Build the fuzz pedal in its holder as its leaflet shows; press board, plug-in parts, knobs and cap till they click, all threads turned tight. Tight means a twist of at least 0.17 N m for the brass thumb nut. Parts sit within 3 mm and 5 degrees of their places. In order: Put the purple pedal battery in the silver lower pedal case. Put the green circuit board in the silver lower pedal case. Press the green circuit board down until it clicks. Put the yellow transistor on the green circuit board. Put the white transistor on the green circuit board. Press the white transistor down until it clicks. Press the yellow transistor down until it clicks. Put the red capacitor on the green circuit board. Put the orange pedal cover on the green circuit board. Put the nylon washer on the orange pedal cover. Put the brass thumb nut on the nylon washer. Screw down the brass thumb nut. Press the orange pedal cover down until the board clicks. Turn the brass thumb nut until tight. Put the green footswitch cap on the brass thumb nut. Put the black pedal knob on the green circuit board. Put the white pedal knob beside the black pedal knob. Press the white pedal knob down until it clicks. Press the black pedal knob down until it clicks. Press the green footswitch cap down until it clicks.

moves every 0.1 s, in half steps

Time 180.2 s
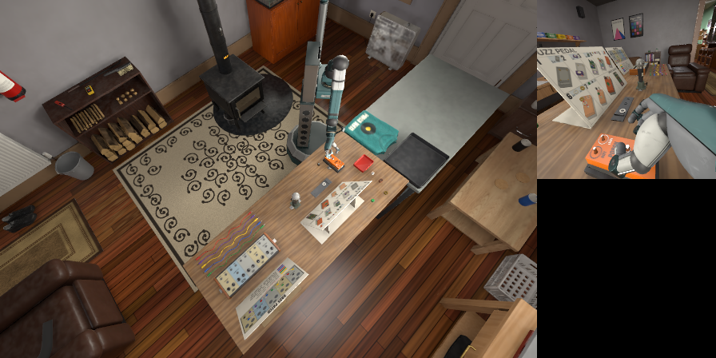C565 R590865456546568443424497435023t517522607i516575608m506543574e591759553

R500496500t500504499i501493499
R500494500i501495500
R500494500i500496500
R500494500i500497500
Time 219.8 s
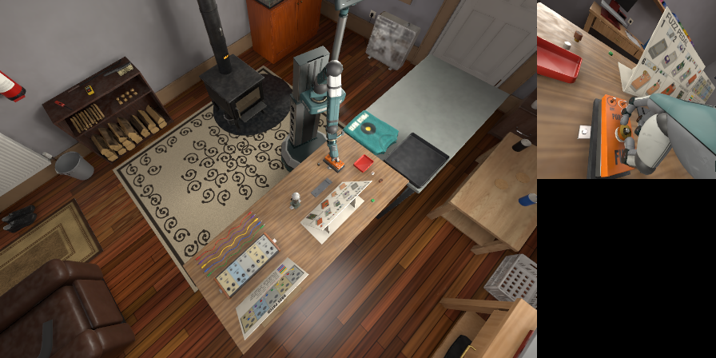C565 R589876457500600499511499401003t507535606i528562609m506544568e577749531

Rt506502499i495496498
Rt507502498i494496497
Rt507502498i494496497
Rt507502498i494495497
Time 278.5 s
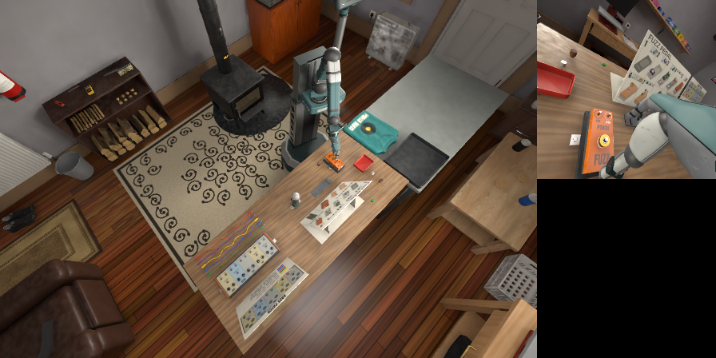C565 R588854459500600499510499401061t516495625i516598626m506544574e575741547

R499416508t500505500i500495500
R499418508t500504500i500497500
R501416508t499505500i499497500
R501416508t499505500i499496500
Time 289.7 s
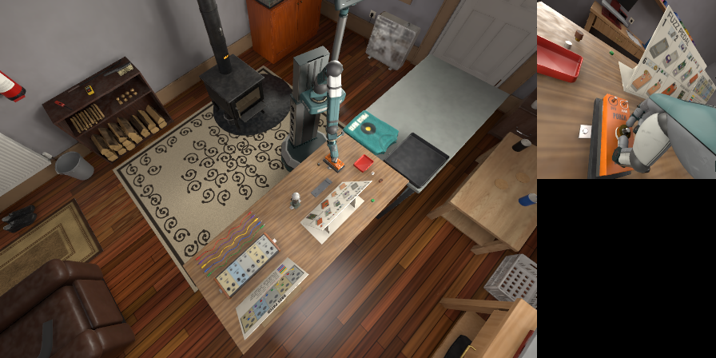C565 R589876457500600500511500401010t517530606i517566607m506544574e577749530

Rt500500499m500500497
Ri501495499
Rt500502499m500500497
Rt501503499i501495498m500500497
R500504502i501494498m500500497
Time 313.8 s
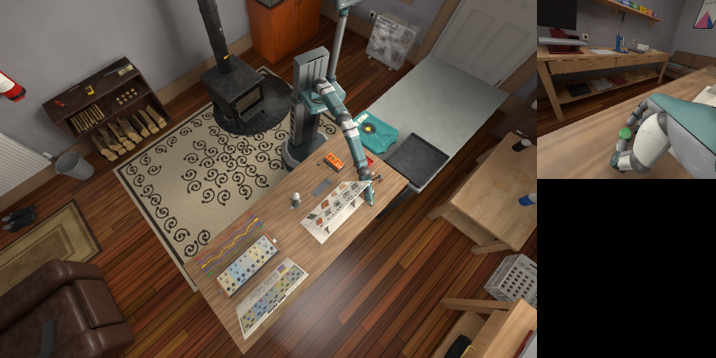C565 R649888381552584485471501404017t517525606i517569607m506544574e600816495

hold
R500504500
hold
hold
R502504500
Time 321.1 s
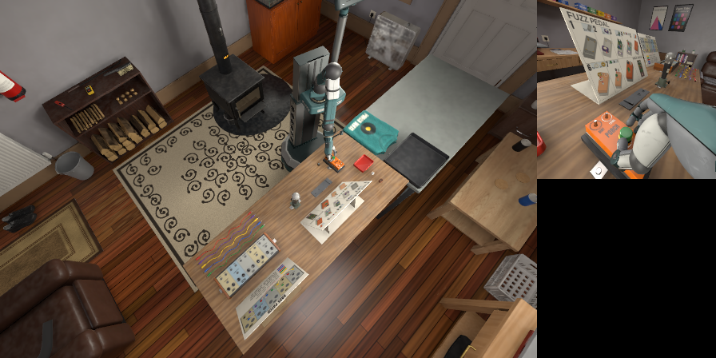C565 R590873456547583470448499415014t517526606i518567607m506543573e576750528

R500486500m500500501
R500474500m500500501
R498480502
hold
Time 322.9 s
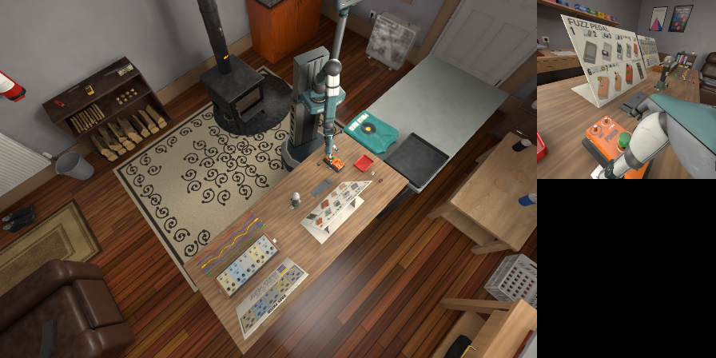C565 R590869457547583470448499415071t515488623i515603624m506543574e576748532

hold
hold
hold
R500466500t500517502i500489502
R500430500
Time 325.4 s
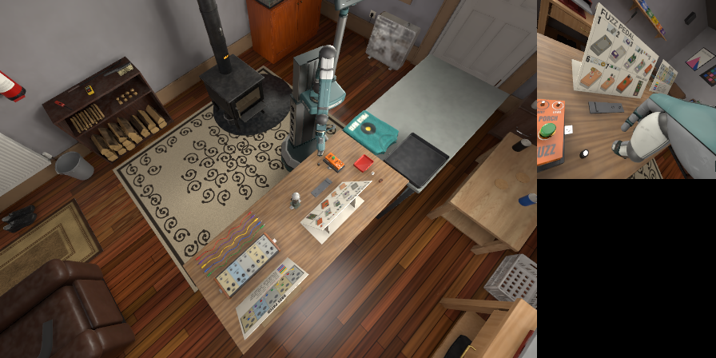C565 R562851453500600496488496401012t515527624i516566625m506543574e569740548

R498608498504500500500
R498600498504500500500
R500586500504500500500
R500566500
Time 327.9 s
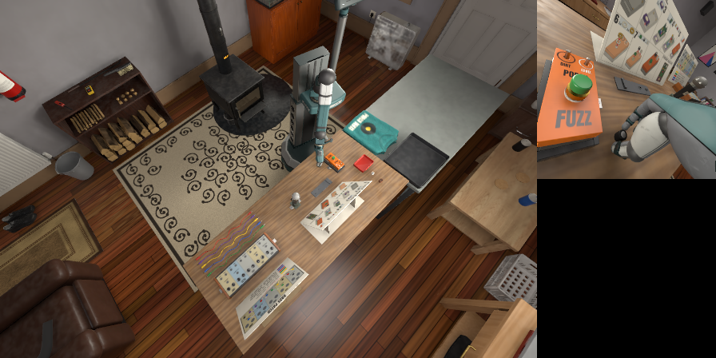C565 R565885454500600500491500400014t515526625i515567625m506544574e567755522

Rt500506500i500496500
hold
Rt500506500i500496500
Rt500506500i500496500
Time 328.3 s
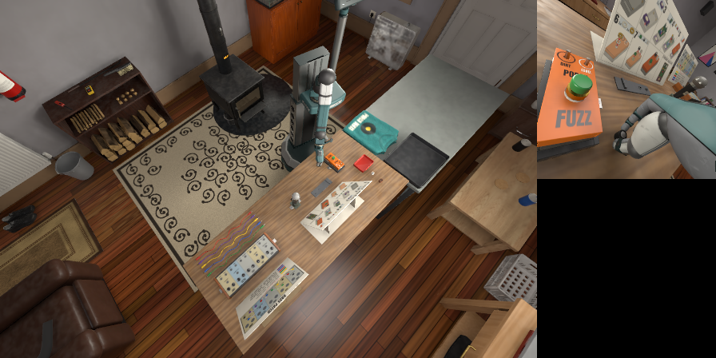C565 R565885454500600500491500400007t516532625i516564625m506544574e567755522

Rt500505500i500496500
Rt500501499i500499499
Rt500505498i501495498m500500499
Rt500508497i501492497m500500497
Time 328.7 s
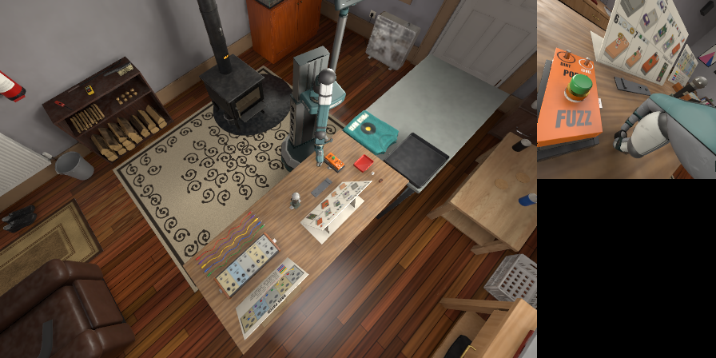C565 R565885454500600500491500400005t515533624i516562625m506544574e567755522

Ri501493498
R500494500m500500497
R500484500498500500500t501507498m500500497
R508464499494498501500m500500497
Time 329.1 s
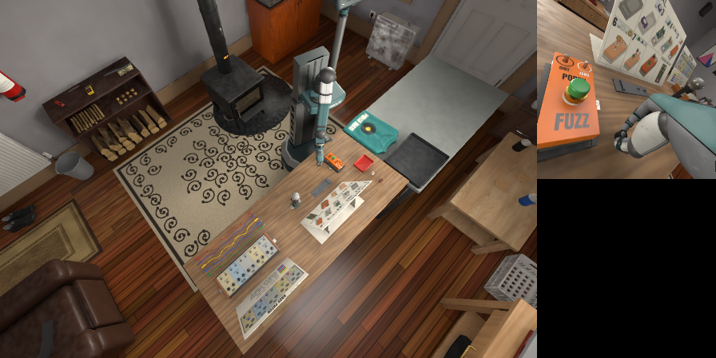C565 R565882454500600499491499400004t515534624i516562625m506544570e568754524

R518444498490496501500m500500497
R526426498486494501500
R530414499484494501500m500500497
R534412499482492502500
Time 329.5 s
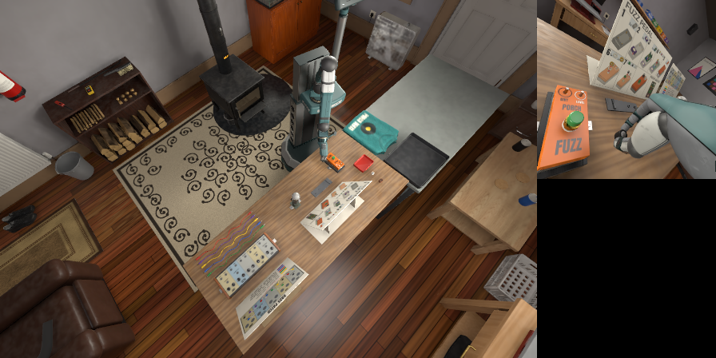C565 R571864453499599488496488401004t515534624i516562625m507544567e570746536

R544418496482490500500
R563440491486486499500m500500497
R581468487490482499500
R589500484502480500500
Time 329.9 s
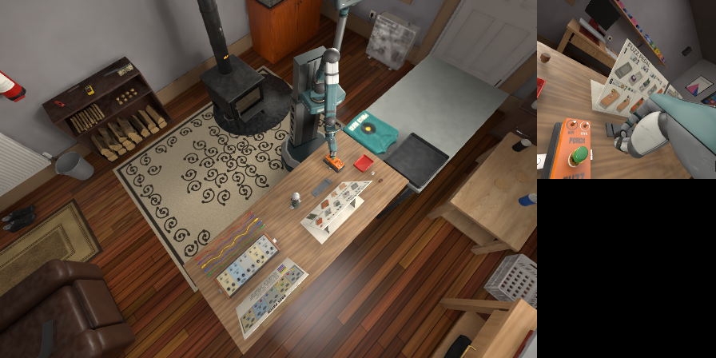C565 R585853451501598479507479403004t515534624i516562625m507544563e574741546

R589526482514480501500
R577548483520484502500
R561558487522488502500
R545554490520492502500
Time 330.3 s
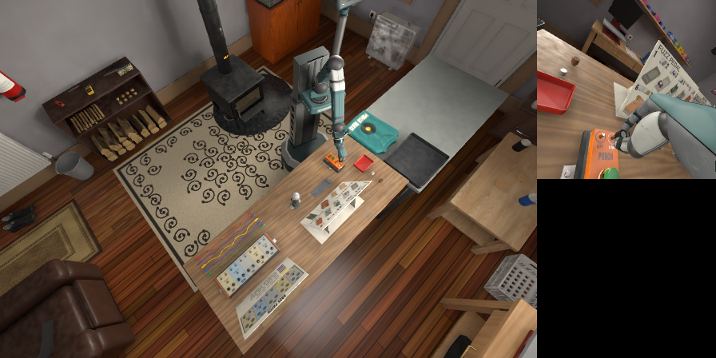C565 R599863448501600494518494402004t515534624i516562625m507544563e579746536

R534542493516494503500
R520524498510498501500
hold
hold
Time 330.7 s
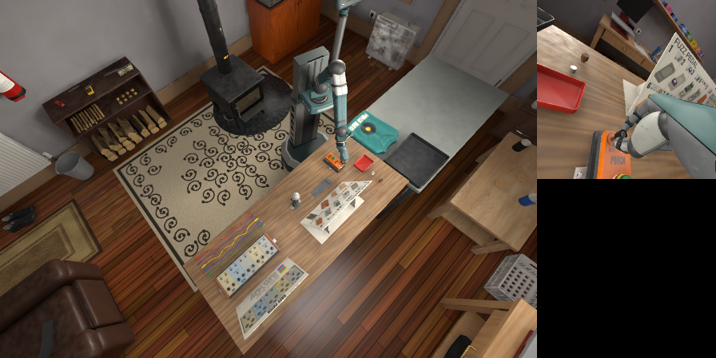C565 R602867448500600500520500402004t515534624i516562625m507544563e581749531

hold
R502504498498498500500
R504508496
R504512498500498500500
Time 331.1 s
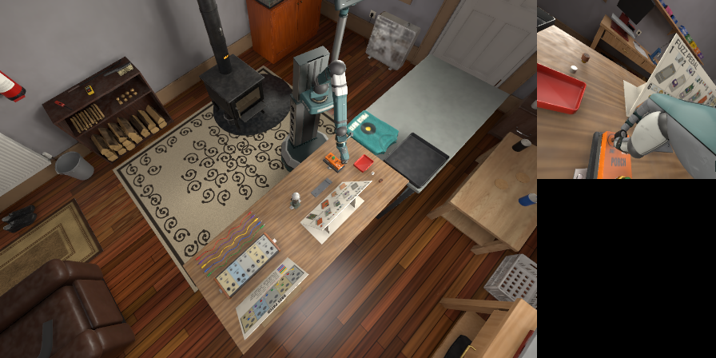C565 R603868447500600499521499402004t515534624i516562625m507544563e581749531

R502514500
R500514500
R498514500
R498512500
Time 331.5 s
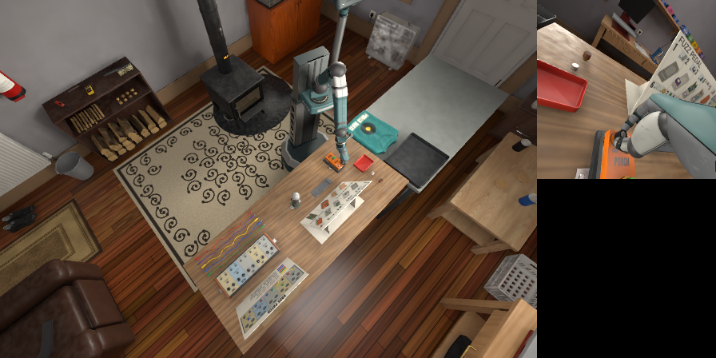C565 R603870447500600500521500402004t515534624i516562625m507544563e582750529

R500512500
hold
hold
hold
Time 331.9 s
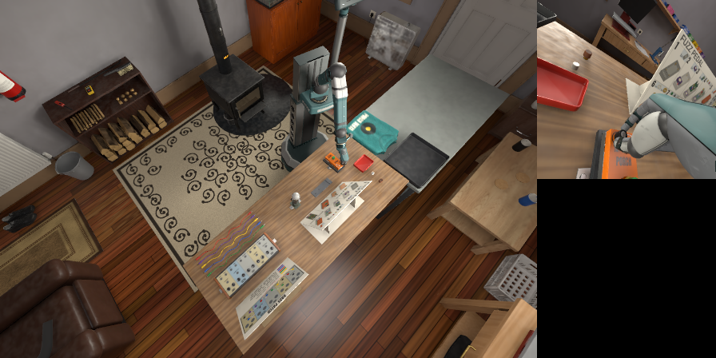C565 R603871447500600500521500402004t515534624i516562625m507544563e582751528

Rt501505499i501495499m500501500
Rt500502500i500498500
Rt500499500i500501500m500499500
Rt500498500i500502500m500499500
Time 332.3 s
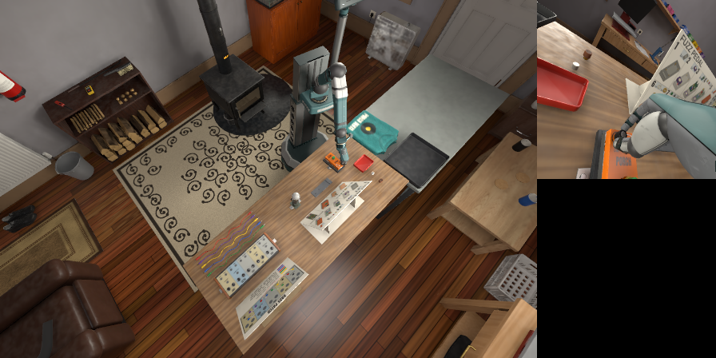C565 R603871447500600500521500402006t515533625i516563625m507544563e582751528

hold
hold
Rt500497500m500500501
Ri500499500m500500506
Ri499500500
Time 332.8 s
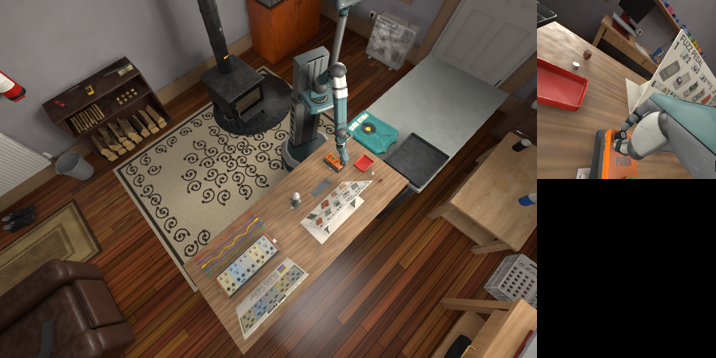C565 R603871447500600500521500402009t515530624i516565625m507543565e582751528

hold
Rm500500502
R500500500t500497500i500503500m500500502
R500486500
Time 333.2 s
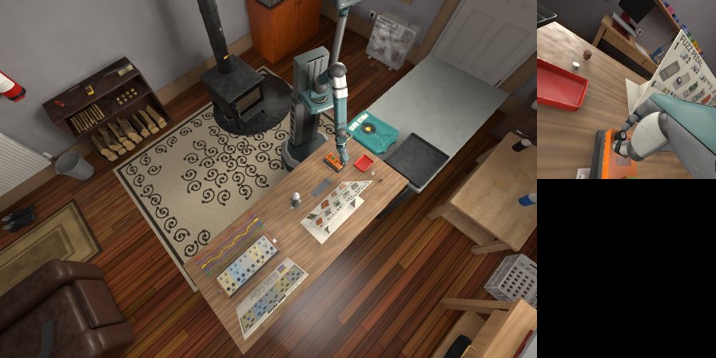C565 R603871447500600500521500402012t515528624i515566625m507543570e582751528

R502474500498498500500t500497500m499500502
R520472496488496499500m499500502
R540478493478492496500m500500502
R551482490473490492500m500500502
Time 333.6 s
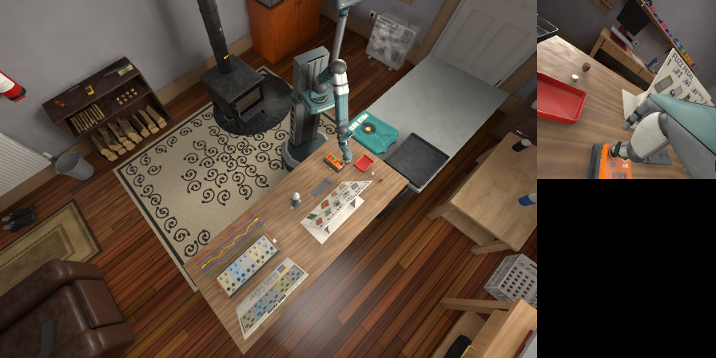C565 R609865446502599488525488404015t515526624i515568625m506543572e583749532

R559486489471490492500m500500502
R573492484473488492500m500500502
R585502481479486492500
R590512476488484495500
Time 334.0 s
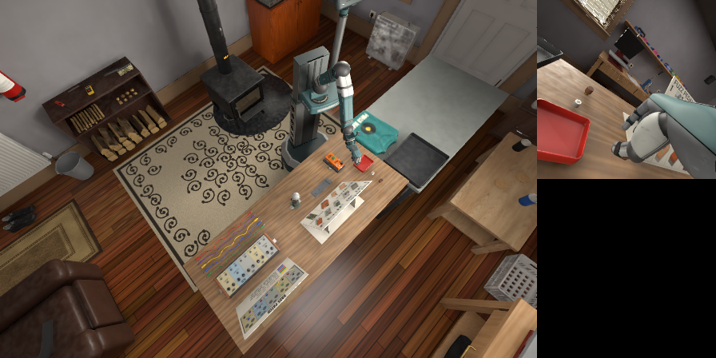C565 R625863441510596472533471410015t515526624i515568625m506543574e588751530

R592520474498484498500
R590528474510486503500
R586534475519488506500
R576538475523490510500
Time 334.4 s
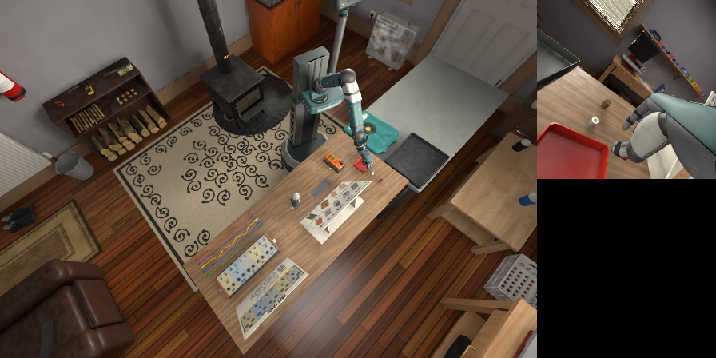C565 R643869436508598482543480412015t515526624i515568625m506543574e596758523

R566540478527492512500
R555538481525494512500
R543532486521494510500
R524518494
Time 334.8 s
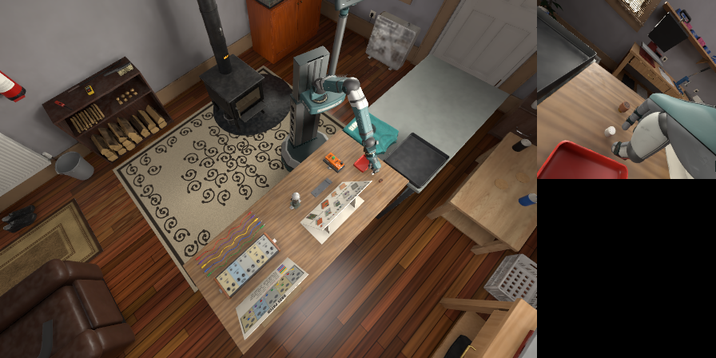C565 R654877433500600499548499412015t515526624i515568625m506543574e604768517

R508506497504498502500
R500502500500500500500
hold
hold
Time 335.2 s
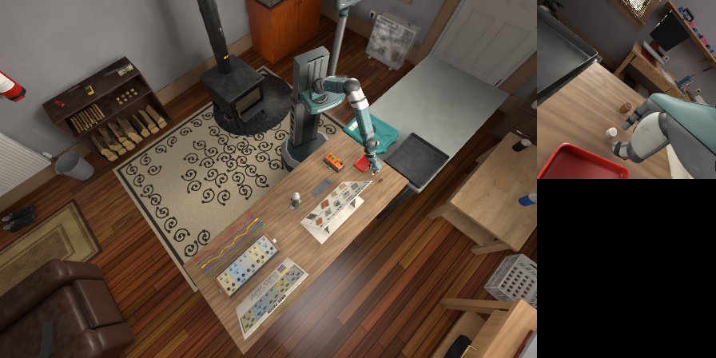C565 R654877433500600500548500412015t515526624i515568625m506543574e604769516

R506510497
R513516493
R515520491
R513520493500498500500
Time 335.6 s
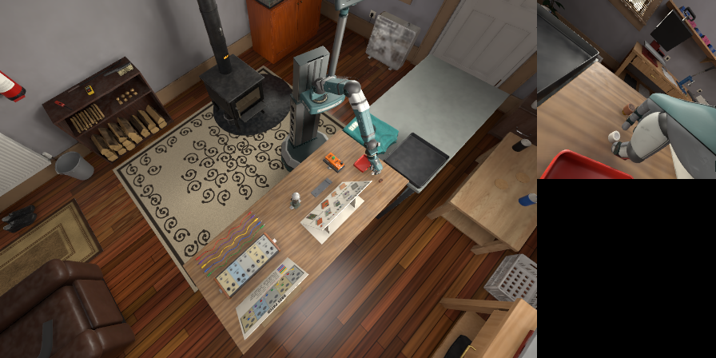C565 R656880431500600500548500412015t515526624i515568625m506543574e606772515

R508518495
R504520500500500500500
R500520500
R500518500
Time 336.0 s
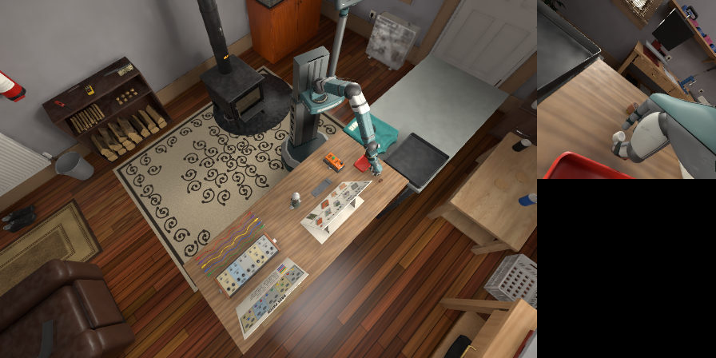C565 R657884431500600500549500413015t515526624i515568625m506543574e607775513

R500512500
hold
hold
Rt500505500i500496500
R498504500
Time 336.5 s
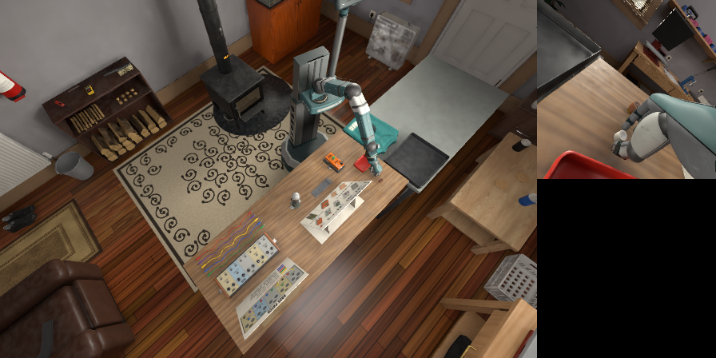C565 R657885431500600500549500413012t515528624i515566625m506543574e607776513

Rt500505500i500495500
Rt500504500i500495500
Rt500504500i500495500
Rt500504500i500495500
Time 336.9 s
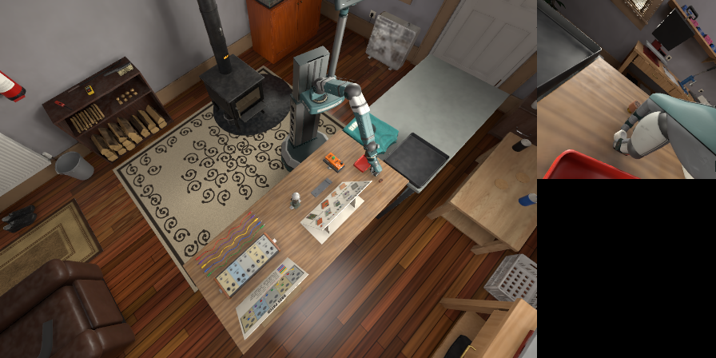C565 R657885431500600500549500413006t515532625i515562626m506543574e607776513

Rt500503499i500497499
Rt501506498i501493498m500500497
R500500500t501508497
R500494500t501509498i502491498m500500497
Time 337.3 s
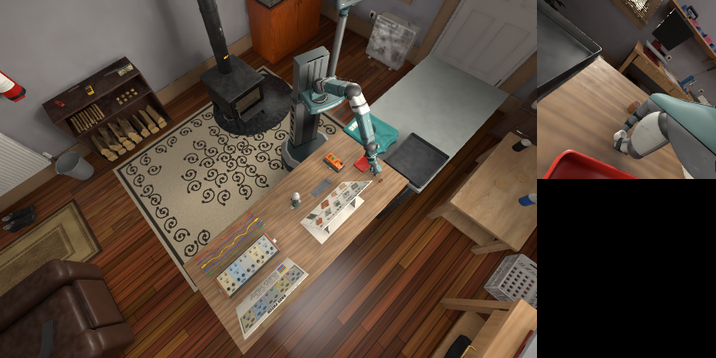C565 R657884431500600500549500413005t515533624i515561626m507543572e607775513

R498484500m500500497
R484464503494502497500i501491497m500500497
R469442509487504493500m500500497
R457422512481506490500
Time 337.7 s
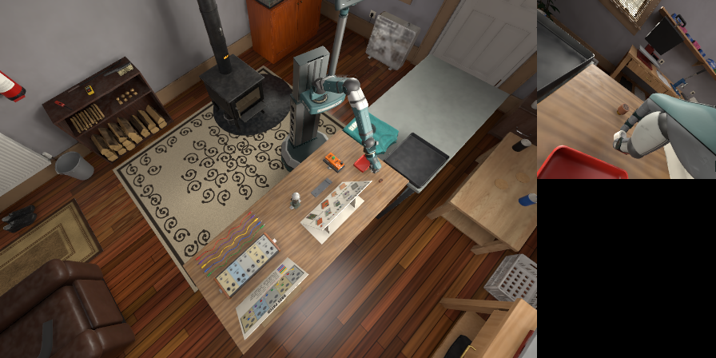C565 R653874432504600493547492412005t515532625i516560625m507544568e604769516

R451412514479506490500i501493498m500500497
R445414515479508490500
R437422515479508490500
R421442519481510494500m500500497
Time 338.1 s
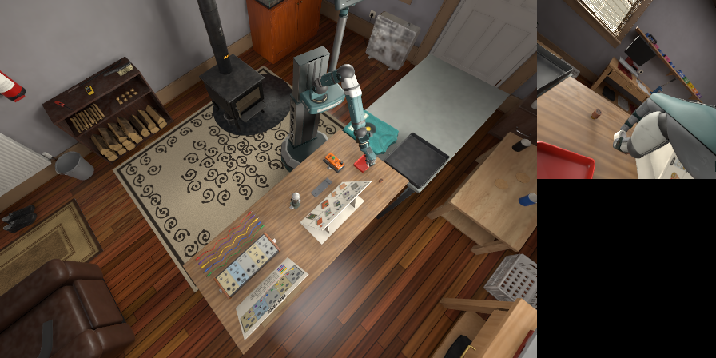C565 R640856435511597476540474412005t515533625i515561626m507544566e595754528

R405466520488514495500
R399488519496516498500
R397504517504518502500m500501498
R397522517514518505500
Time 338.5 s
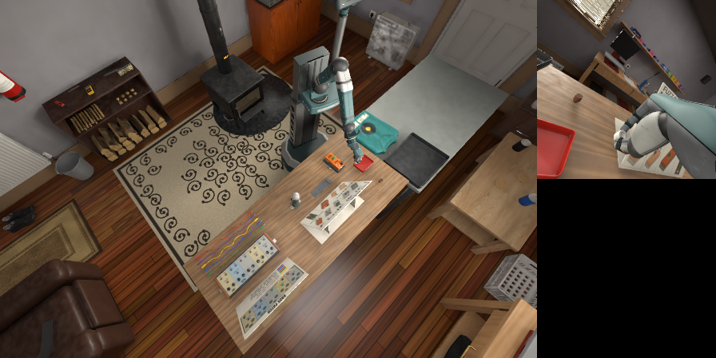C565 R619853439508596473528472408005t515533625i515561626m507544563e586748535

R401536514523516508500
R414548509527514508500
R426554506529514508500
R440550503527512506500
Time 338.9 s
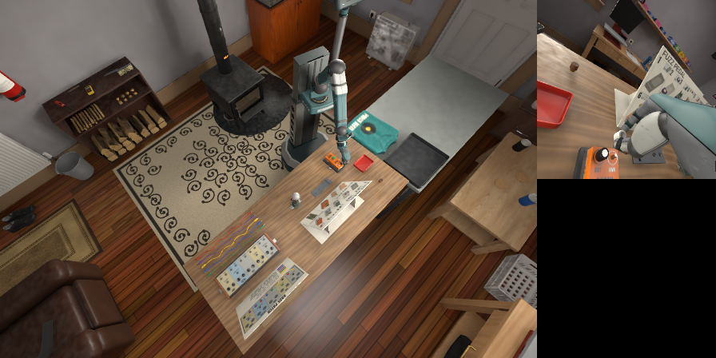C565 R602863442501600492519492402005t515533625i515561626m507545562e581748532

R454538502520508504500
R474522502512504503500
R490508501
hold
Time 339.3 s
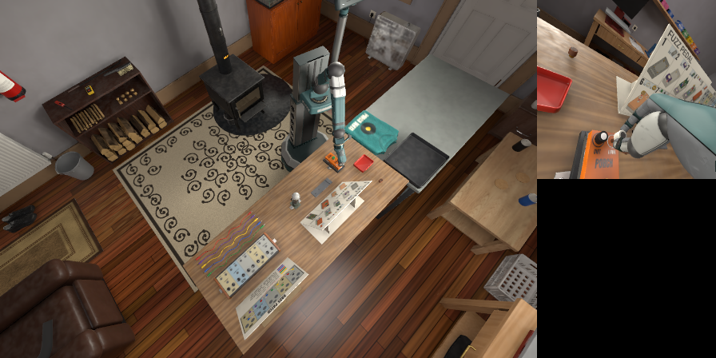C565 R597867442500600500516500401005t515533625i515561626m507545562e580750529

hold
hold
hold
R500510500498500500500
R500516500498498500500
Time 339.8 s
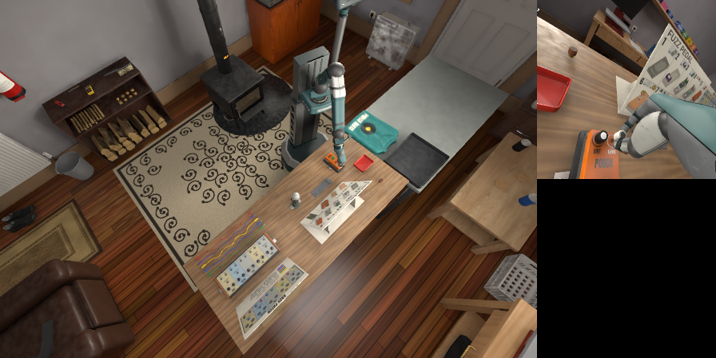C565 R597868442499600499517499401005t515533625i515561626m507545562e580751528

R500518500
R500514500
R500512500
R498512500
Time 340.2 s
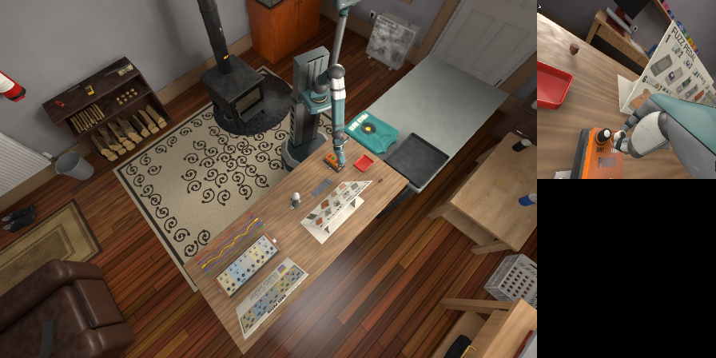C565 R597871442499600499517499401005t515533625i515561626m507545562e580752526

hold
R500504500
hold
hold
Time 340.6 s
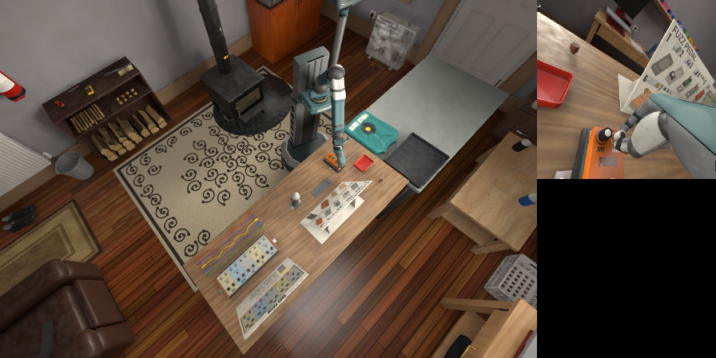C565 R597871442499600499517499401005t515533625i515561626m507545562e580752526

Rt500507498i501494498
Rt500502499i500498499
Rt500499500i500501500
Rt500497500i500503500
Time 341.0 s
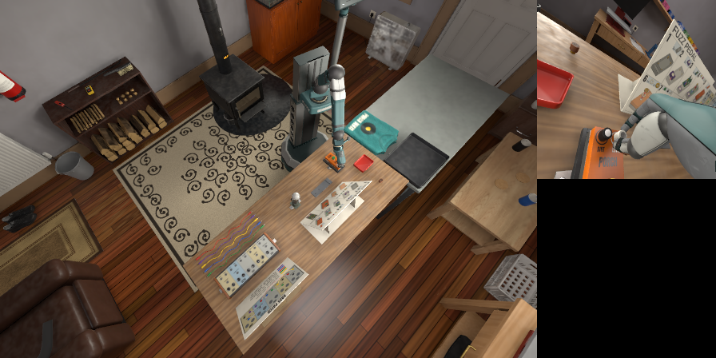C565 R597871442499600499517499401007t515531625i515562626m507545562e580752526

Rt500496500i500504500
hold
Rm500499503
Rm500499506
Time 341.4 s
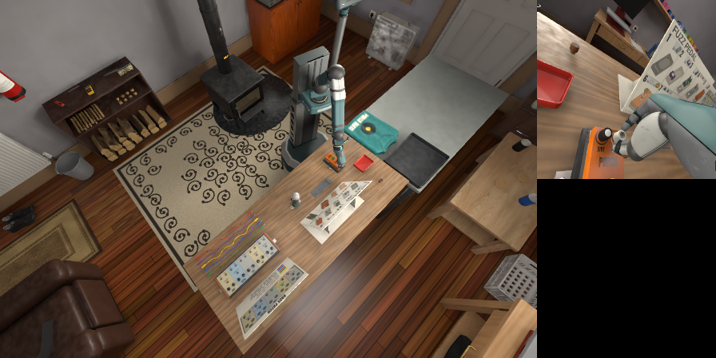C565 R597871442499600499517499401012t515528625i515566625m507544564e580752526

hold
Ri500499500m500500504
Rt500501500
Rm500500502
Rm499500502
R500500500
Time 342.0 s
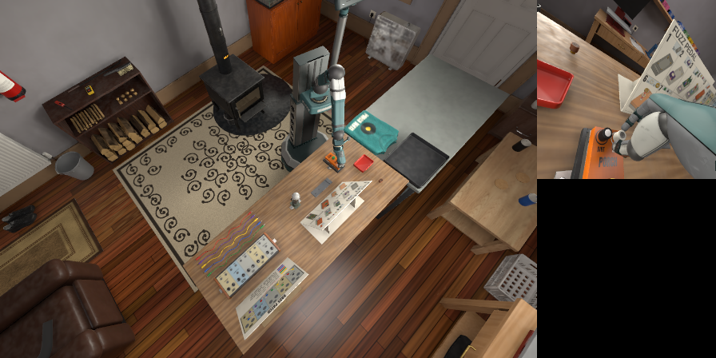C565 R597871442499600499517499401011t515529625i515565626m506543570e580752526

R500486500m500500502
R500476500m500500502
R500482502m500500502
R500494500m500500502
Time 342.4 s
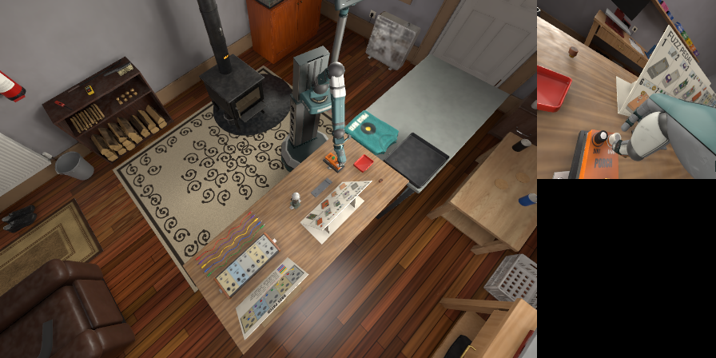C565 R597867442499600499517499401010t515529625i515565626m506543572e580750529

R500502500500500500500m500500502
Rm500500502
Ri500501500
Rt515506500i499511501m500499505
Rt539523491i501539497m498509530
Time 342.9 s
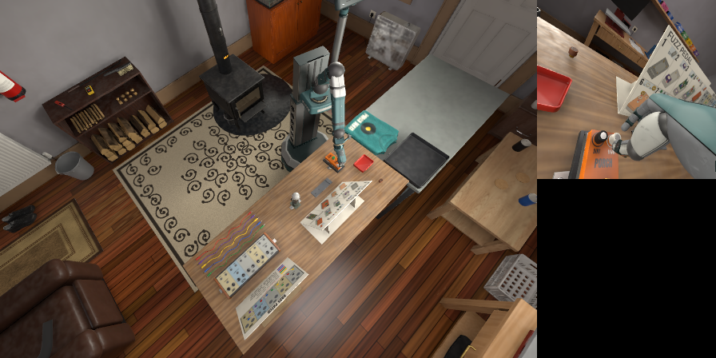C565 R597867442499600499517499401011t518530625i515567626m506543575e580750529

Rt549542476i504561485m496551551
Rt536555461i510562474m497596533
Rt505557455i508539478m500596503
Ri507517487
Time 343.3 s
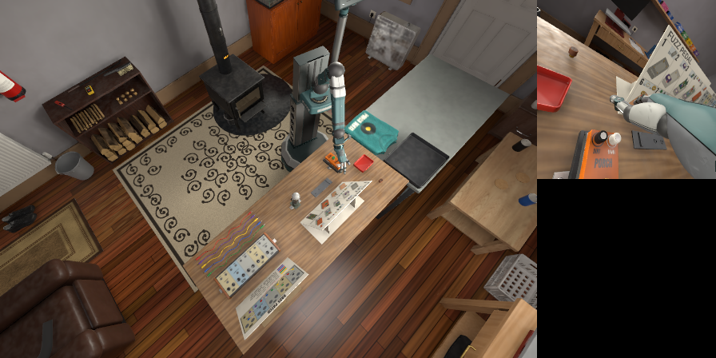C565 R597867442499600499517499401032t569584590i523635606m503626622e580750529

Rt493517484i504506494
Rt497501500i499492507m500502499
Rt498484511i492463523m499459517
Rt488471515i490429526m500412502
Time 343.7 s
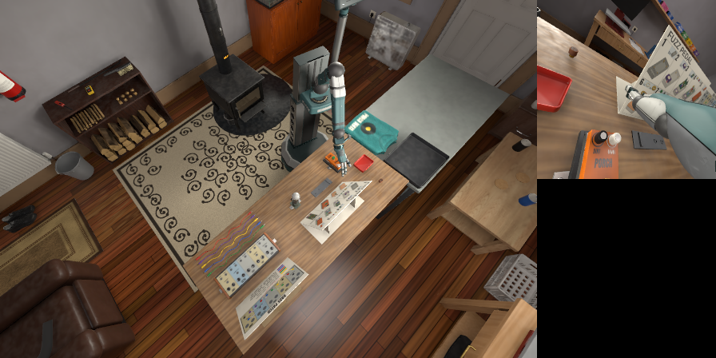C565 R597867442499600499517499401021t559598579i523629610m504639615e580750529

Rt475459509i495419514m502405466
Rt466456495i499445503m503439451
Ri501476497m502480464
Rt486484495i501491498m501497488
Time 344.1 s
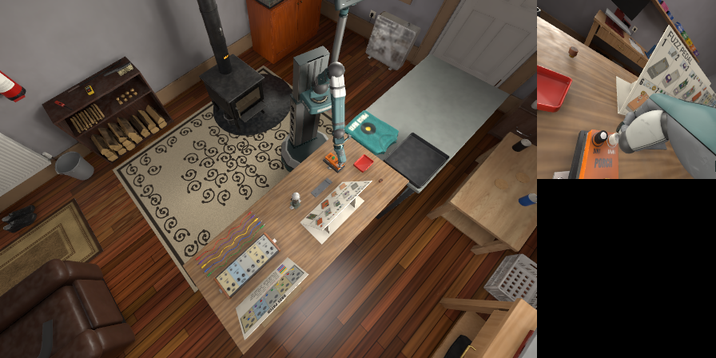C565 R597867442499600499517499401000t527551583i517554626m506545580e580750529

Rt494493499m500499495
R498502500498500500500t498497499i500496499
R496500504490500499500
R495500508480502496500
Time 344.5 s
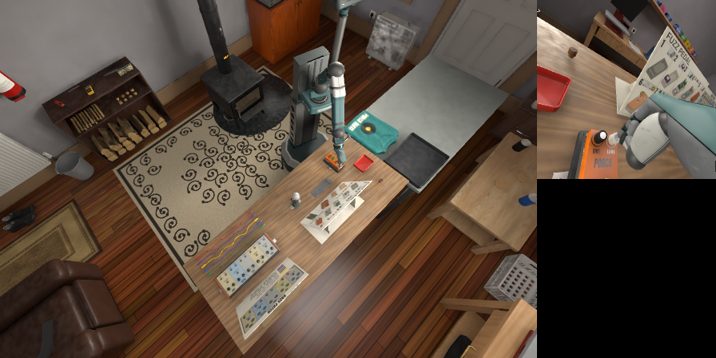C565 R597867443499600496517496402000t522545581i517549625m506544575e579750529

R495500508475502494500i500499500
R495500508475502494500
R495502508476502496500
R495502508478502496500
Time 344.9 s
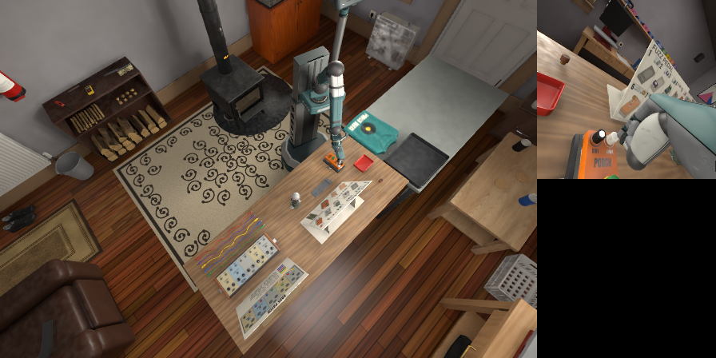C565 R596867444503597477515477404000t521544581i517548625m506544575e579749530

R497506506486502497500
R500510502494500499500
hold
R500504500
